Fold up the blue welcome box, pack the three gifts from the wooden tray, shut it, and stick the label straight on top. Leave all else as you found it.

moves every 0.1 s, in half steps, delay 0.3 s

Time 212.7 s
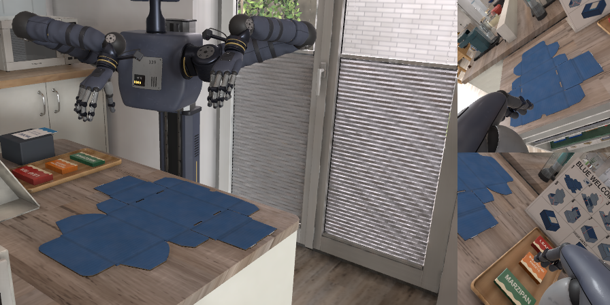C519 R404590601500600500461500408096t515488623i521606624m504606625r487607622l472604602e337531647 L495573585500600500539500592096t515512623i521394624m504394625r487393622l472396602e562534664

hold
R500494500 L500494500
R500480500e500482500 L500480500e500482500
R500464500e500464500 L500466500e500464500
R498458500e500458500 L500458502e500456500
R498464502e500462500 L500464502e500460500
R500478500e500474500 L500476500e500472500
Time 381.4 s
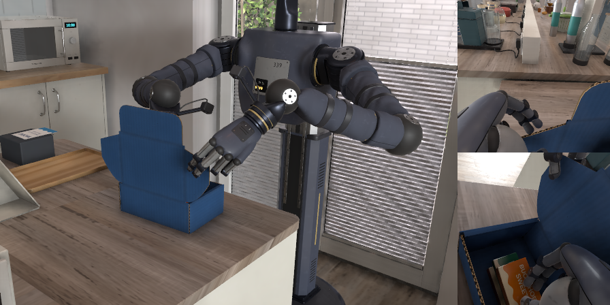C519 R468611512499599514505514401013t515532624i523558625m506561625r490540566l478539560e440573603 L488586479440576525538500592027t515474625i524432625m506432625r490460566l478461559e599576511

Ri502513503 L506504508500498500500
Ri502514503m500505503 L521506525501494501500
L528508534503486506500
Ri502515503 L523508537503476511500
Ri503515503 L513508539505472513500
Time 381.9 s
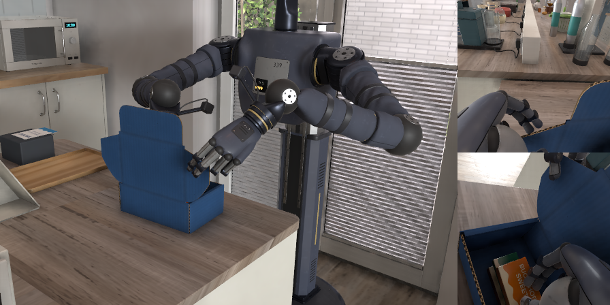C519 R468611512499599514505514401013t515532624i523559625m507561625r490540566l478539560e440573603 L489586481440576524537500593027t515474625i524432625m506432625r490460566l478461559e602576512

L506508538505472513500
Ri503515503l501500500 L501506528503478511500
Ri503516503 L498504514502488507500i499503500m500503500
Li499504499m500504499
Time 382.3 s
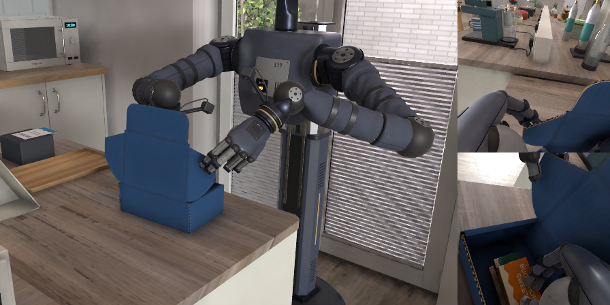C519 R468611512499599514505514401014t515532624i523560625m506562625r490540566l478539560e440573604 L493587489431571514520500598029t515474625i524431626m507430626r490460566l478461559e608580515

Rm500505502 Li499505499
Ri503517502 L497502497501502499500i499505499
Li499505499m499503499
Ri503517503l500500499
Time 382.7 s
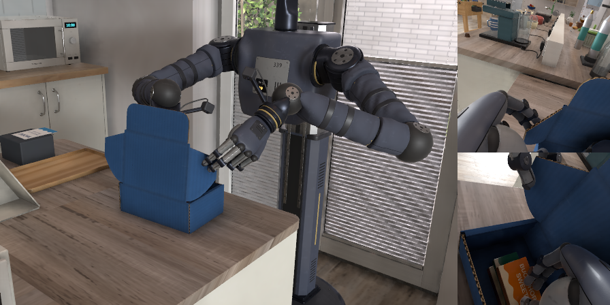C519 R468611512499599514505514401015t515532624i523560625m506562625r490540566l479539560e440573604 L493587492426567508511500599028t515474625i524430626m507432626r490460566l478461559e608582516

L493504507500494503500i500505499
Ri503515503 L487508523500482508500
Rm501504502 L478508536501472511500
Ri503515503 L469506540500468508500i500505499m501499501
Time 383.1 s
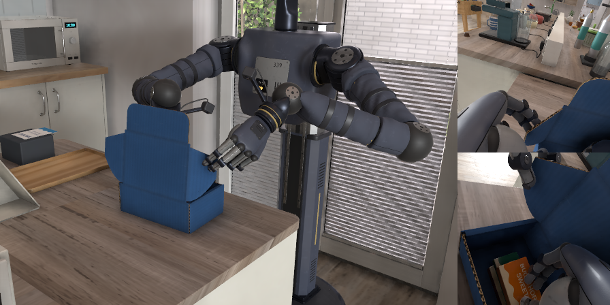C519 R468611513499599514505514401016t515532624i524562625m506563625r490540566l479539559e440573604 L493587492426567508511500599027t515474625i523432626m506433625r490460566l478461559e608582516

Rm501503502l500499500 L462506536502468504500
Rl500499501 L455504532501466501500
L468502520500480500500m500499500
Rm500503502 L503504500500506500500i499504499
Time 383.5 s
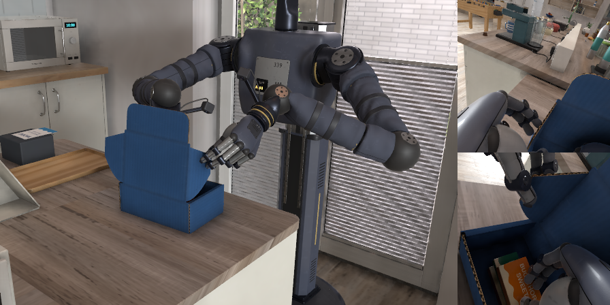C519 R468611513499599514505514401016t515532624i524562625m506563625r490540566l479539559e440573604 L489587499422562492490500599026t515474625i524432626m506434625r490460566l478461559e595591517

Rl500501500 L541506491500524500500
L564508501501528499500e612468502
L570514515501522499500i500500499e615464510
Ri503515503 L572522522500512500500i500499500e609468521
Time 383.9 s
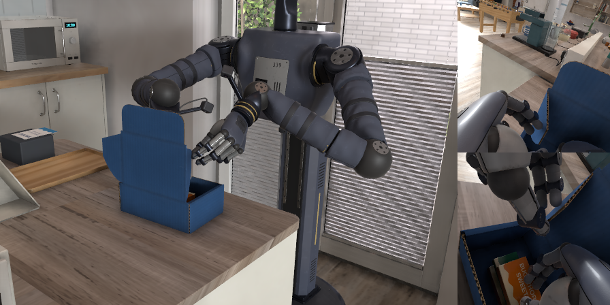C519 R468611513500599514505514401016t515532624i524562625m507563626r490540566l479538560e440573604 L487587502422561487483500599025t515474625i523436625m506433626r490460566l478461559e595592518

L555522517i501497501
Rm500502501 L526512504i501497502
L503506497501502499500i500498501
Ri502514503 Li500499500
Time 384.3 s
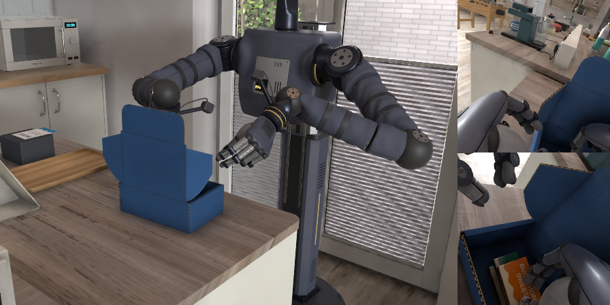C519 R468611513499599514505514401016t515532624i524562625m506563626r490540566l478539560e440573604 L503591507421561497496500600025t515474625i523436624m506433626r490460566l478461559e617586521

hold
R495516506497502500500t500498500i502517503m500504501
R492500515482504499500i502517502
R491482527469504499500i502517501m500503500
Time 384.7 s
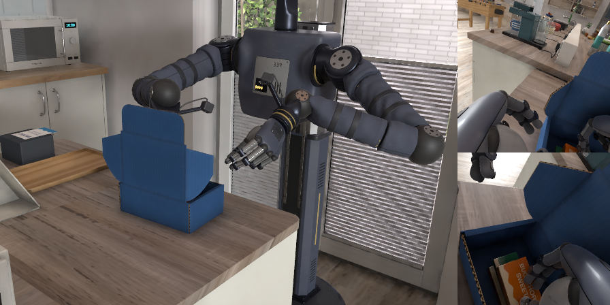C519 R468611513500599514505514401016t515532624i524562626m506563626r490540566l478539560e440573604 L504591507421562498497500600026t515474625i524433625m506433626r490460566l478461559e618585521

R495462544463504499500i501509500m500499499
R491448560466502499500i499492499 L494500503496506496500t500499500i500501500m500501500
R478450569474500498500i498486498m500498499 L486504506488516489500
R454460569482502499500 L475508507484524482500
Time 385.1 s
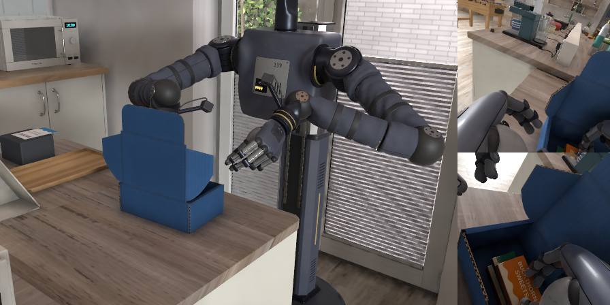C519 R467608516500600498503498400028t515530624i526578628m506567627r490540566l478539560e432578615 L504592506421562498497499600026t515474625i524433625m506433626r490460566l478461559e618585521

R431468564487502499500i499494498 L471510506481526480500
R425474553494504495500t500499500e467482581 L469508507481526480500t500499500i500501500m500501500
R430478539501508484500 L472506510482526481500
R434480521506512476500i500501500m500501500 L475508510483526480500t500498500i500501500m500501500
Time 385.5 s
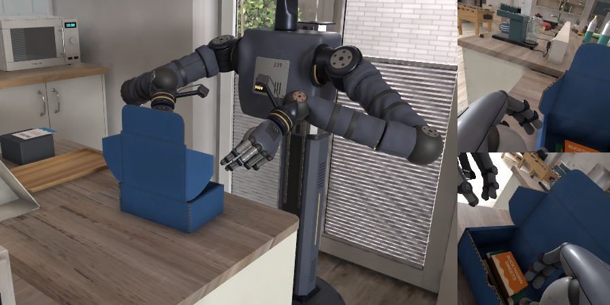C519 R460598529500598479501479402021t515529624i524566626m506565625r490540566l478539560e423579635 L501593508428569502510508599025t515473625i524434625m506434626r490460566l478461559e614584519

R438486511509512470500t500499500 L475510507482526478500
R438488506510514468500t500499500i500502500m500502500 L473510505481526480500i500501500m500501500
R436488504510514468500t500499500i500501500 L471508508482526481500
R438486503510514468500t500498500i500501500 L472508510482526481500t500499500i500501500m500501500
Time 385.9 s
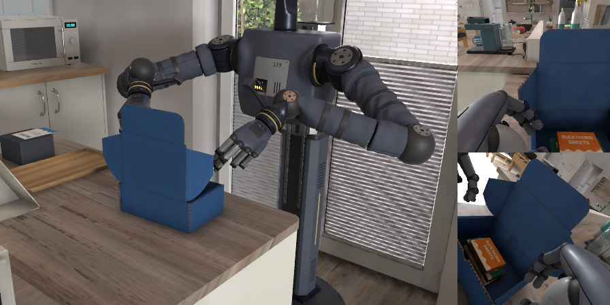C519 R445593537512597480492481402021t515529624i524565625m506565625r490540566l478539560e419575644 L495595510440580505531518593022t515472625i524435625m506435626r490460566l478461559e608583516

R439488501510514468500t500499500m500501500 L472508510482526481500i500501500
R446488494509516470500t500499500i500501500 L472508510482526481500i500501500m500501500
R455490486506520473500 L472508510482526481500i500501500m500501500
R466492477500526479500 L472510510482526481500t500499500i500501500m500502500e465482487
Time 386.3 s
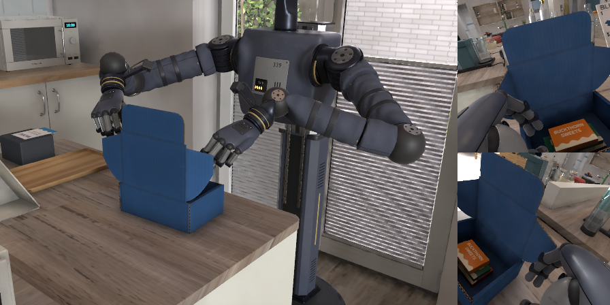C519 R432590538533593484478491403025t515527624i524566625m506567625r490540566l478539560e418574644 L489597511454589503552524582020t515471625i524436625m506436625r490460566l478461559e601582514

R476492470495530485500 L474510511482526481500m500501500
R481492464492532485500 L475508510482526481500t500496499i500501500m500502499
R484494461491534486500 L475510507481526480500t499499500m500501500
R488494459492534488500 L470514503488524478500t499499500i500501500
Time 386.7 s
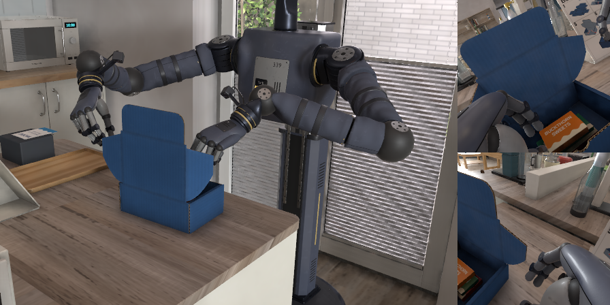C519 R424588534547586480462500408026t515527624i524567625m506567625r490540566l478539560e419573641 L484600513468595499571525566018t516470625i524437625m506437625r490460566l478461559e593578511

R497496459492532488500 L466522499496520475500
R510496463492526490500 L461528492503514473500
R528498466e506498476 L461532486511510470500
R541498467 L465530485516508468500
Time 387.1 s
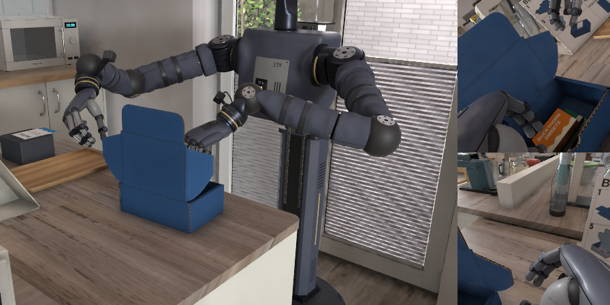C519 R421586524549579463440500420026t515527624i524567625m506567625r490540566l478539560e420575638 L478603514483598493585518549015t515468625i524438625m506438625r490460566l478461559e583575510

R549500467500500500500 L474526487516510468500
R541500475 L484524491512508475500
R521500489 L493526496505504488500
L500524500501500496500
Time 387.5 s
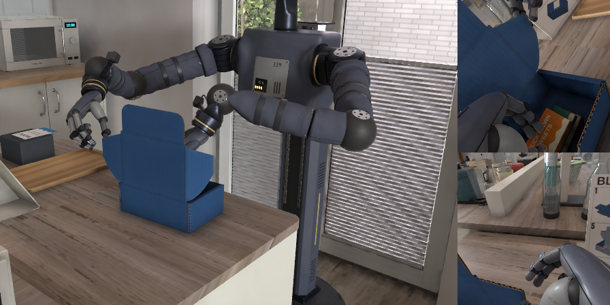C519 R427586517548576457434500425026t515527624i524567625m506567625r490540566l478539560e422575632 L471609512506600503590494542015t515468625i524438625m506438625r490460566l478461559e568572510

L503524500m500498501
R500502497 Li501496502m500497501
L506522500i501494503
Lm500495502
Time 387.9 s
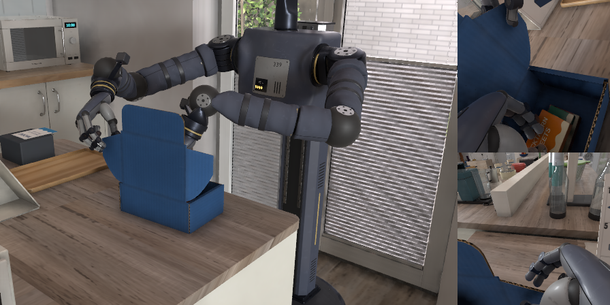C519 R431586515548576457434500425026t515527624i524567625m506567625r490540566l478539560e423575630 L469611511513599506591485539012t515468625i523442624m506441624r490460566l478461559e564572511

Li502491503
Lm501495502
R497502494 L506524500501500496500i502490502
Li502489503
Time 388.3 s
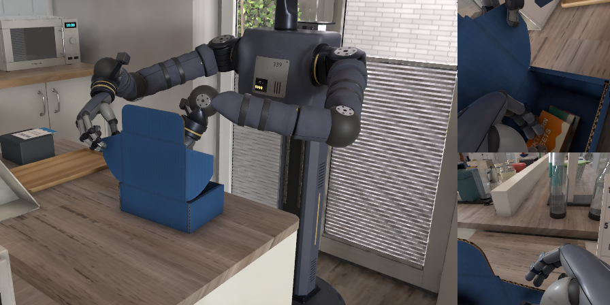C519 R432586515548576457434500425026t515527624i524567625m506567625r490540566l478539560e423575630 L469611511513599506591486539012t515468625i523443624m506440624r490460566l478461559e564572511

hold
Li502488503
hold
R499504501 Li502487503m500496503
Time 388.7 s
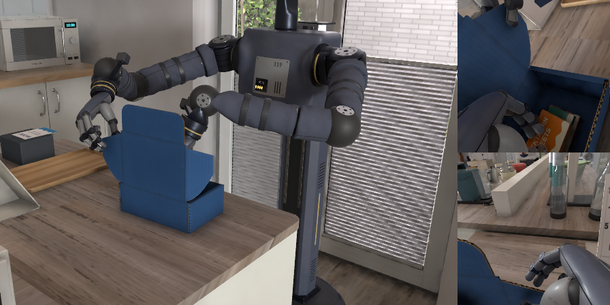C519 R432586514548576457434500425026t515527624i524567625m506567625r490540566l478539560e423575630 L469611511513599506591486539013t515468625i523442625m507438625r490460566l478461559e564572511

R507506520500504497500 Li502487503
R514508538498510496500 Li502486503
R520508540494520495500 Lm500495503
R526508531491526492500 Li503485503
R531510523490530491500
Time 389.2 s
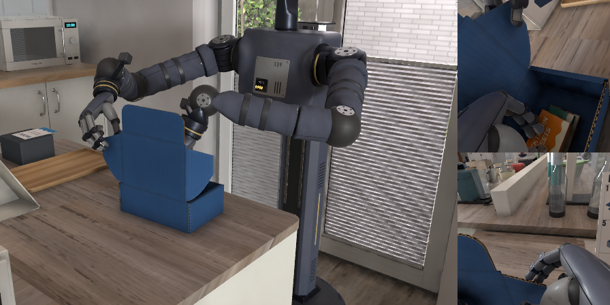C519 R433586519548575455431500428026t515527624i524567625m506568625r490540566l478539560e422577635 L469611511513599505591486539013t515468625i523441625m506439625r490460566l478461559e564572511

R535510518488530489500 Li503485503
R539510511488530489500m500497499e513532506
R543508504488530492500i500496500 Ll501501501
R546508494491530495500 Li503485503
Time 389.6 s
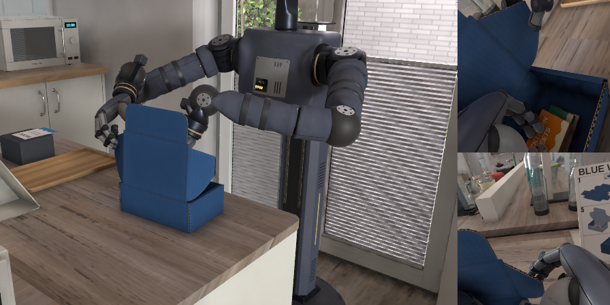C519 R440587525541568439417499444028t515527624i524570626m507569626r490540566l478539560e423584642 L469611511513599505591486539014t515468625i523439625m506438625r490460566l478461559e564572511

R548506487496532496500i499494499
R547504475499532499500i499493499m500501500
R544504470500530500500 Li503484503
R529504477500520500500i499493498 Ll500499500
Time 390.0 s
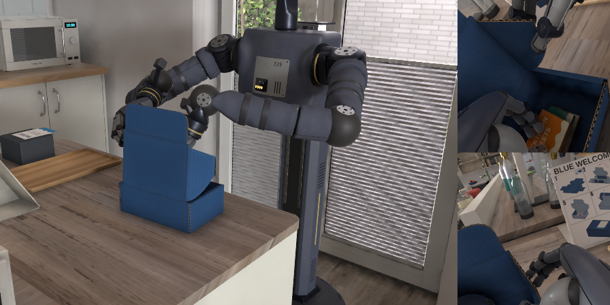C519 R448587525527561426406500465027t515526624i524571626m507566625r490540566l478539560e428591636 L469611511513599505591486539014t515468625i523439625m506438625r490460566l479462560e564572511

R511504488
R500504494503500500500 Li503484503
hold
Ri501499500 Lm501496502
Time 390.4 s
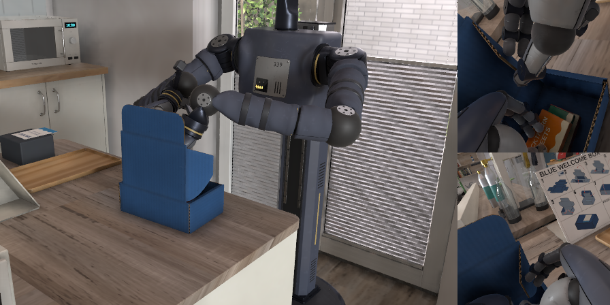C519 R454587521516561422402500480025t515526624i523565625m507568625r490540566l478539560e434594626 L469611511513599505591486539015t515468625i524439625m506438626r490460566l479461560e564572511

Ri501500500
Ri501501501 Li503484503
R496504496500498500500t500499500i501502501 Li503483503
R479504502500486500500i500502501e477488528 Lm500497502
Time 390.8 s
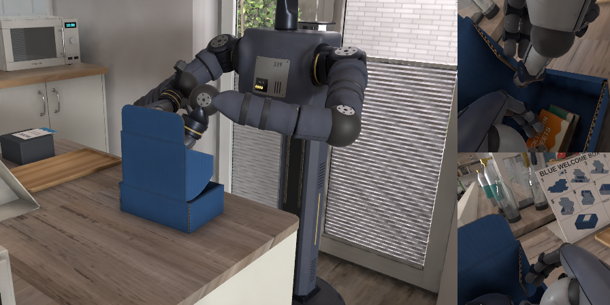C519 R454587521516561423402500480025t515527624i524564625m507568625r490540566l478539560e434594626 L470611511513599505591486539015t515468625i524439625m507437626r490460566l479461560e564572511

R461504510501474499500
R450500516503468500500i500502500
R448500518504466501500t500501500i500501500 Lm500498501
R448498518507468504500
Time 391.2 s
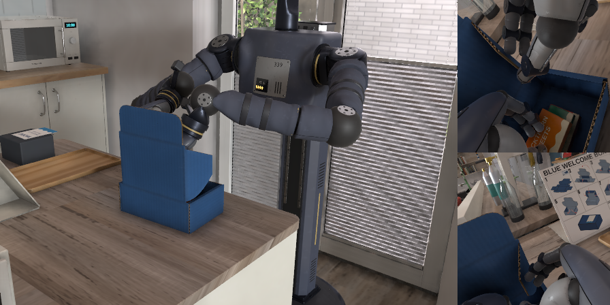C519 R451587523523562425405500470027t515526624i524567626m507568625r490540566l478539560e430592632 L470611511513599505591486539015t515468625i524438625m507437626r490460566l479461560e564572511

R447498519512470505500t500499500i500501500m500501500 L504524498501498499500t500502500i503481502m500496501
R441500538510476504500t500499500 L511510499496496510500
R436502552506482503500t500498500i500502500m500502500e474464576 L520492502490494523500t500502500i503480502m500496501
R446500532503480503500 L535472513486494530500m500497500
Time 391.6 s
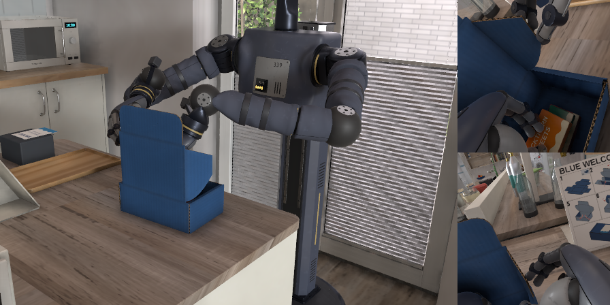C519 R441587528538566436414500448027t515526624i524568626m507568625r490540566l478539560e423585644 L470611511513599505591486539016t515468625i524438625m506437626r490460566l479461560e565572511

R462496498503474503500t500497500i500503500m500503500 L549452523486496533500i499502500m500501499
R475496471503468503500 L567448512487498529500i497514499m500503499e597492494
R477498457501466501500t500497500i500502500m500502500 L582458496491498522500i497515498e606484499
R477498454501466501500t500497500i500502500m500502500 L591466477495498514500i499510498e614478506
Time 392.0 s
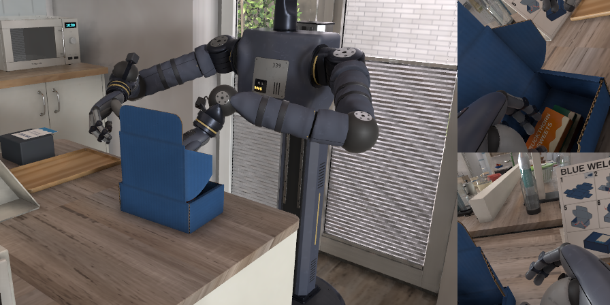C519 R430587534547569445424500435031t515524624i524570626m507570625r490540566l478539560e419579653 L475605513492600496590509543029t515470625i526420628m506433626r490460566l479461560e580575509

R479498454501468501500i500502500m500502500 L592472465498498509500
R497498443500476503500 L573474461503492508500
R517498434499488501500 L549480467510486512500t501501500m500499500
R516500453500496500500 L530488473516480515500
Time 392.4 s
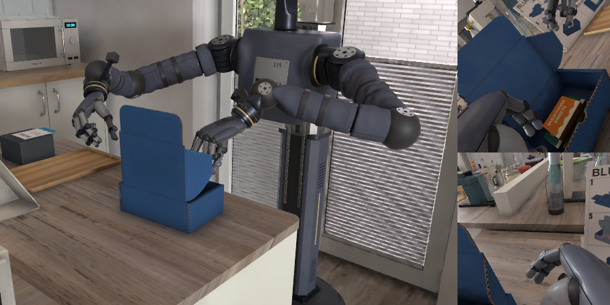C519 R425586525559570460443501418037t514521624i524573626m507573625r490540566l478539560e420576642 L494597509480597490587522543020t514470625i524435625m506436626r490460566l479461560e603570511

R506502481 L519492479521476516500i500499500
L513492482522476515500t500501500
L512492484521474516500t500501500m500499500
L513494482522474517500
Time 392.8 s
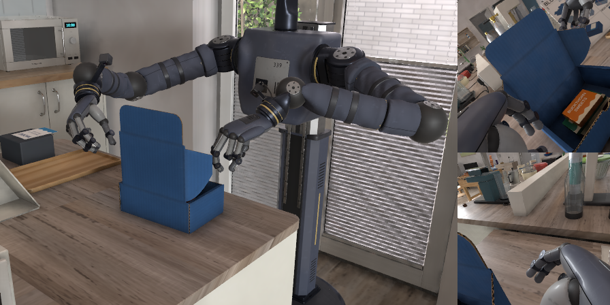C519 R428586515561571463448501415039t514520624i524574626m507574625r490540566l478539560e423575631 L502594503470596497578526557021t515471625i524435625m506435626r490460566l479461560e614568514

L513494480522474517500t500501500i500499500m500499500
L512492478522474517500
L509492481523474516500t500501500m500499500
L509492481523474516500
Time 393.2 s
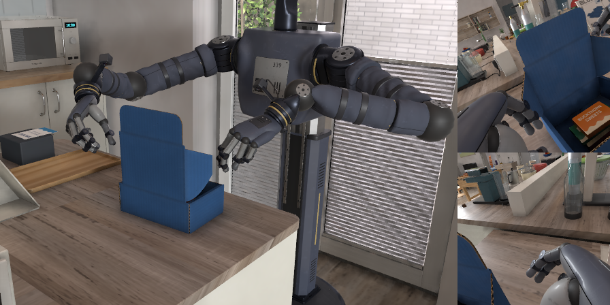C519 R428586516561570463447500415039t514520624i524574626m507574625r490540566l478539560e423575631 L504592500458591506562524575023t515472625i524434625m507434626r490460566l479461560e619569516

L509494481521474516500t500501500i500499500m500499500
L510492480521474516500
L509494481522474517500t500501500m500499500
L508494480522474517500
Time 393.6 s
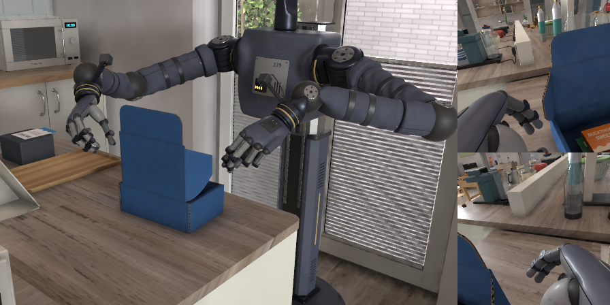C519 R428586516561570463447500415039t514520624i524574626m507574625r490540566l478539560e423575631 L505590496445583511543516589025t515473625i524433625m507433626r490460566l479461560e622569518

L506496481521476516500t500502500i500498500m500498500
L502494477518486513500e504494501
L494494471515500508500t500502500i500498500m500498500
L486494462509516502500t500503500i500497500m500498500
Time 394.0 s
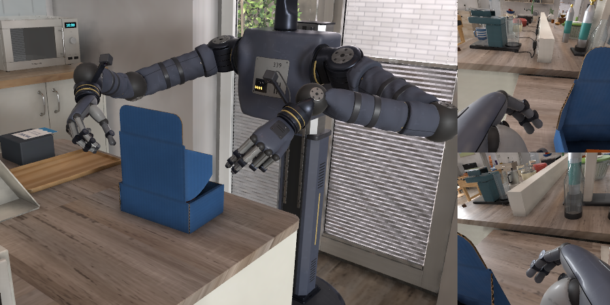C519 R428586516561570463447500415039t514520624i524574626m507574625r490540566l478539560e423575631 L507588491433573512524505597027t515474625i524432625m507432626r490460566l479461560e624570519

R500500500 L477496457503530500500m500498500
L470496453499536499500t500504500i500497500m500497500
L464496456499536499500t500502500
L448496468499528499500t500502500i500498500m500498500
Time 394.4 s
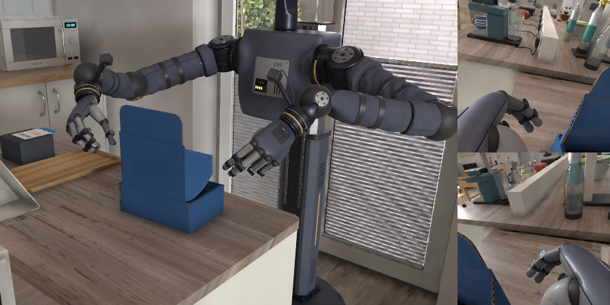C519 R428586516560570463447500415039t514520624i524574626m507574625r490540566l478539560e423575631 L504587484433570524533499594033t515477625i524429625m507429626r490460566l479461560e621569517

L431498481497518500500
L447498492
L479498500
hold
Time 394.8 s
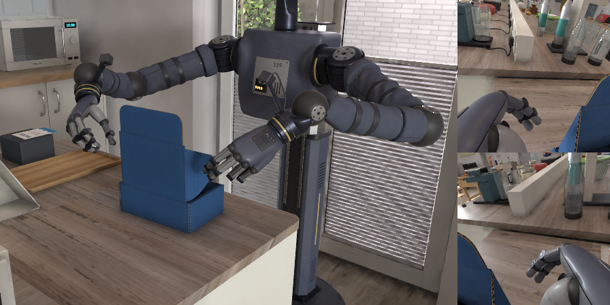C519 R428586516560571463447500415039t514520624i524574626m507574625r490540566l478539560e423575631 L493586477440571537552500585038t515479625i524427625m507427626r490460566l479461560e607572512

L504500501500500500500
hold
hold
hold
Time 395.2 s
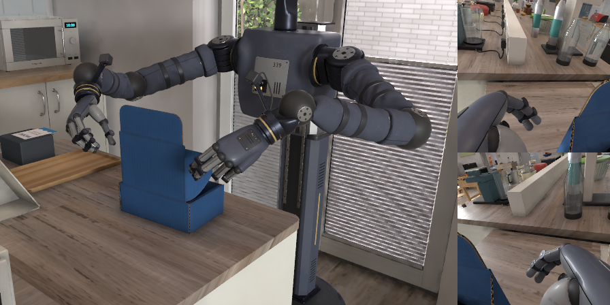C519 R428586516560571463447500415039t514520624i524574626m507574625r490540566l478539560e423575631 L490586477440571537553500585038t515480625i524426625m507427626r490460566l479461560e604572511

hold
R501498501
R500498503 L504498501
hold
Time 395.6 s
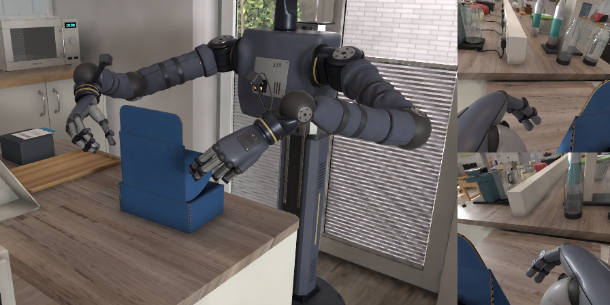C519 R428586516561570463447500415039t514520624i524574626m507574625r490540566l478539560e423575631 L490586477440571538553500585038t515480625i524426625m507427626r490460566l479461560e604572511

hold
hold
R520498493500494500500 L484500512500506500500
R539498487500488500500 L469498526500514500500
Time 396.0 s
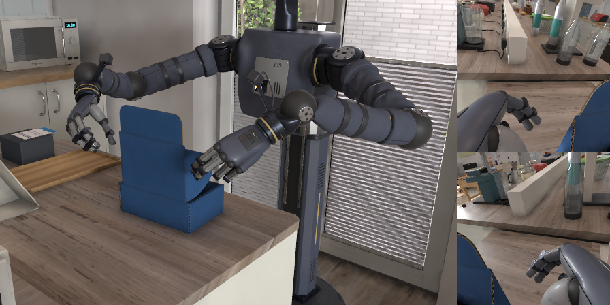C519 R428586516561570463447500415039t514520624i524574626m507574625r490540566l478539560e422575632 L491586477440571538553500585038t515480625i524426625m507427626r490460566l479461560e605572511

R546498485500484500500 L465498536500518500500
R545500489499480501500 L472498537499518501500
R539496493489482509500 L477496534489516506500
R532492494479486514500t501499500 L483492528479514511500t501501500
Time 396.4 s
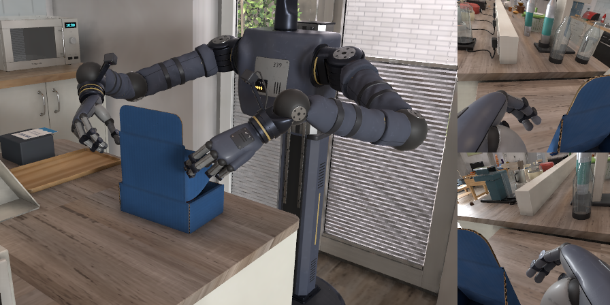C519 R434586514563571468454500411039t514520624i524574626m507574625r490540566l478539560e424575628 L486586482444571542560500580038t514480625i524426625m507427626r490460566l479461560e600573511

R525492499475488515500t502500500 L487492523474512514500t502501500e510506504
R523496505475488518500 L491496524474512517500e517504505
R523506513479494514500 L501506528479508514500e524510509
R524514524483498509500t502500500 L511514532485502511500
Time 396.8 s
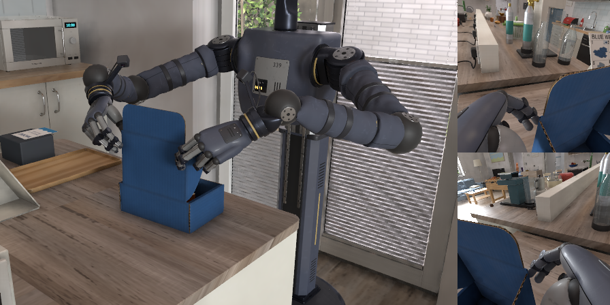C519 R441585513561572466466486407039t514520624i524574626m507574625r490540566l478539560e425578628 L482585488443573539568514572039t514480624i524426625m507427626r490460566l479461560e600575511

R524520533485500508500e492522547 L517520535486498509500t502500500
R523524534488500508500 L520524534486500509500
R520528532488500508500 L519528533486500509500t502500500i499501500
R518530527488500508500 L517528529488500508500
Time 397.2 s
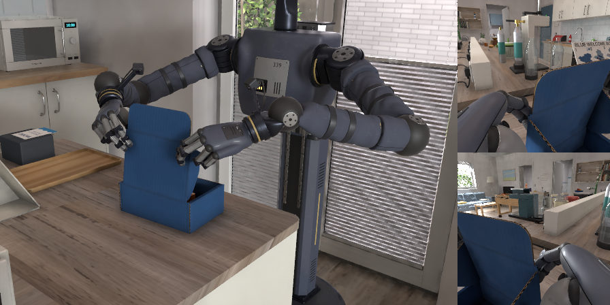C519 R446587517555572458470470409039t515520624i524574626m507574625r490540566l478539560e424583636 L483587494438572531568530567039t515480624i524426626m507427626r490460566l479461560e606577513

R512520516492500506500 L511520518493500505500
hold
Ri499498499 Li500503500
hold
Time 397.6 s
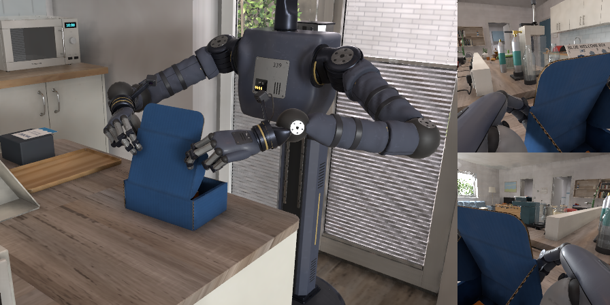C519 R449592523551571452472461412040t515520624i524575626m507574625r490540566l478539560e424588644 L487592499434571524566539564040t516481624i524425626m507426626r490460566l479461560e613580517

R501502501 L500502503
R508504512i500498500 L506504514i500503499
R515506525497500500500 L512508525499502501500t500499500
R515514528494500503500t500500501 L515514528494502503500
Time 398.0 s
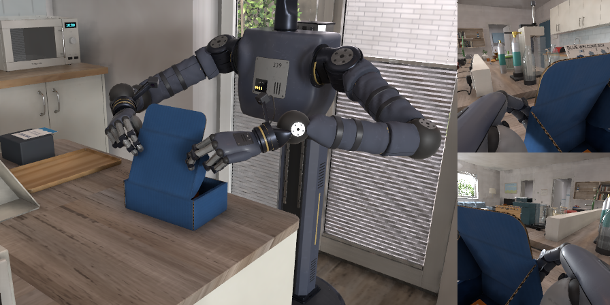C519 R450592523551571452472461412040t515520624i523574625m507574625r490540566l478539560e424588644 L487592500434571525566539564040t516481624i524425626m507426626r490460566l479461560e613580517

R515522522490500505500 L512522522490500505500
R509532514490500505500i500498500 L509532514490500505500t500499500i499503500
R506534508493500505500t501501500 L506534508493500505500
R503522503i500498500 L502524504
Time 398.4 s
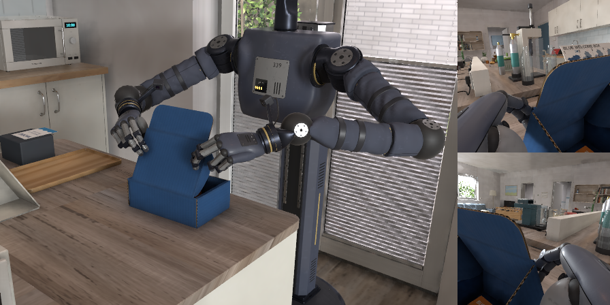C519 R452595528549570449473457414040t515519625i524574625m507574625r490540566l478539560e425591650 L489595505433571522566543562040t515481624i524426625m507426626r490460566l479461560e617581519

R501508501i500498500
Rt501502499m499499500 Lm499501499
Lt500498500
R500502497503498500500t501502499 L499502499500502497500
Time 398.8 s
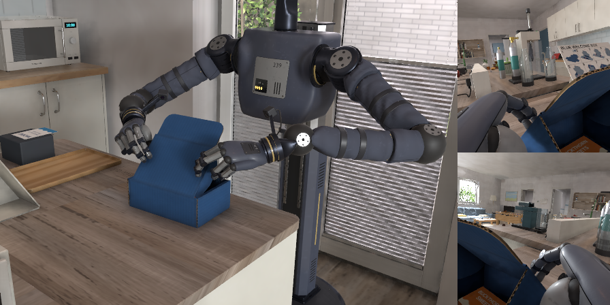C519 R453599529548570447474453416041t515519625i524574625m507574625r490540566l478539560e426593653 L490599506431570520565546561040t515481624i523427625m507425626r490460566l479461560e618584521

R497500497509490502500t501502500 L499500499500512492500
R494498497514480505500 L500498494502522483500
R493494496519474506500t501502500i499499500 L500496492502526480500
R494494497519472506500 L500496492502526480500t501498500e478458477
R496494499519472506500t501502500 L500494494503526479500m500501500
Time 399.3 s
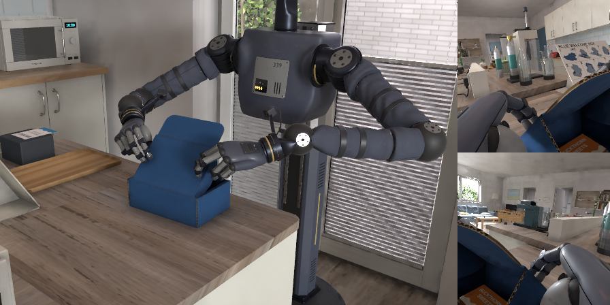C519 R453599529550572452479456412040t515519624i524573625m506574625r490540566l478539560e424590650 L490599506436573524570543556040t514481624i523427625m506426625r490460566l479461560e617577517

R496494499520474505500m501499500 L500494497505526480500
R497496500521478500500 L499498501509522481500
R500500503524486495500t500499500 L502500504516514482500t500501500i500501500
R505504507526492489500t499499500 L505506507522508482500
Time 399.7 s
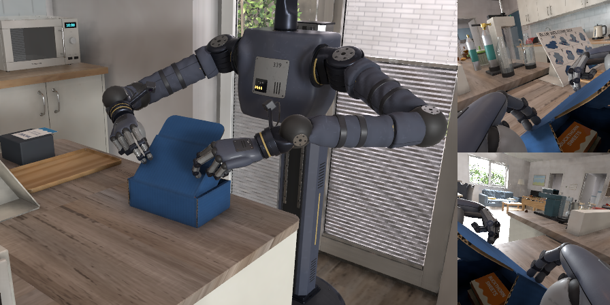C519 R452598529554580474500469405039t515520624i523574626m506574625r490540566l478539560e423584641 L491598504454581536586530542038t515480625i523427625m506426625r490460566l479461560e611571513

R506508508528498485500i501500500 L506510511525502482500i501501500m501500501
R506514511528504485500m499500500e498488487 L506516511527496482500
R509518511526508483500t500499500i500501500e497490494 L506518511527492482500i500499500
R509524511526512483500i500501500 L506522514526488483500
